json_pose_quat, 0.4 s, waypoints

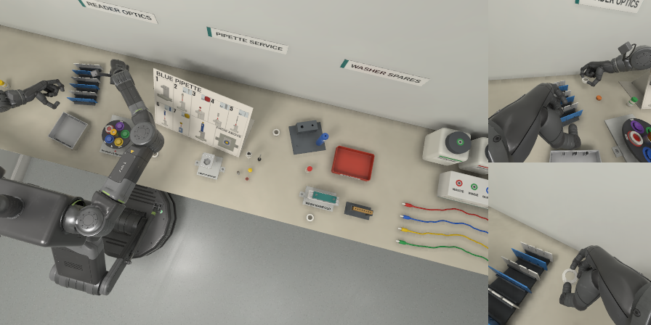R 641 49 65, -14 52 -85, 96 27 1, 16, tips 17 24 107, 17 67 108, 7 44 66, -10 41 59, -21 40 54. L 461 173 143, 2 -67 -75, -100 -6 2, 28, tips 16 -17 107, 16 -77 108, 6 -43 74, -10 -40 66, -21 -39 60. Base. Camera 163 -692 1357, 18 4 -98, 25 -97 0
{"right": {"position": [0.641, 0.049, 0.065], "rotation": [0.219, -0.580, -0.766, -0.171], "gripper": 0.016, "thumb": [0.017, 0.024, 0.107], "index": [0.017, 0.067, 0.108], "middle": [0.007, 0.044, 0.066], "ring": [-0.010, 0.041, 0.059], "little": [-0.021, 0.040, 0.054]}, "left": {"position": [0.461, 0.173, 0.143], "rotation": [0.252, 0.682, -0.639, 0.252], "gripper": 0.028, "thumb": [0.016, -0.017, 0.107], "index": [0.016, -0.077, 0.108], "middle": [0.006, -0.043, 0.074], "ring": [-0.010, -0.040, 0.066], "little": [-0.021, -0.039, 0.060]}, "base": [0.000, 0.000, 0.000]}

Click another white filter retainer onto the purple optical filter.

{"right": {"position": [0.581, 0.023, 0.092], "rotation": [0.243, -0.444, -0.852, -0.133], "gripper": 0.001, "thumb": [0.017, 0.029, 0.105], "index": [0.018, 0.060, 0.105], "middle": [0.007, 0.045, 0.064], "ring": [-0.010, 0.042, 0.057], "little": [-0.022, 0.041, 0.052]}, "left": {"position": [0.462, 0.173, 0.142], "rotation": [0.250, 0.681, -0.640, 0.251], "thumb": [0.016, -0.017, 0.106], "middle": [0.006, -0.044, 0.075], "ring": [-0.010, -0.039, 0.066]}, "base": [0.000, 0.001, -0.001]}
